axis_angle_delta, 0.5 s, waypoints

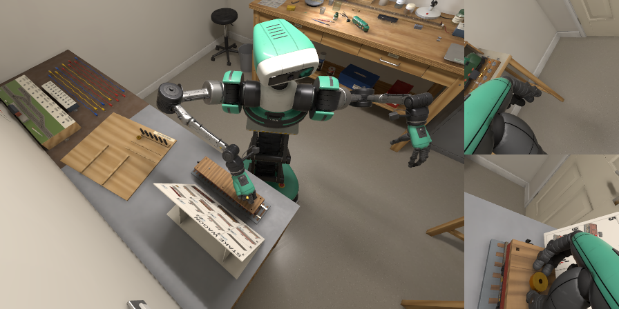R 475 -80 936, 4 1 -100, 80 60 4, 28, tips 15 26 124, 24 69 125, 6 68 125, -10 40 64, -21 38 57. L 240 539 1029, 0 0 -100, -90 -43 0, 96, tips 15 12 123, 21 -106 124, 4 -106 125, -13 -107 122, -28 -104 102. Base. Camera 844 -39 1826, -53 -13 -84, -16 99 -5

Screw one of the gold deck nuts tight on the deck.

right position: 0.4 -0.2 0.0; rotation: 0.01 0.01 1.00 41.2; gripper: 2.7; thumb: 0.0 0.0 0.0; index: 0.0 -0.1 0.0; middle: 0.0 -0.1 0.0; ring: 0.0 0.0 0.2; little: 0.0 0.0 0.1
left position: 0.0 0.0 0.0
base: 0.0 0.0 0.0
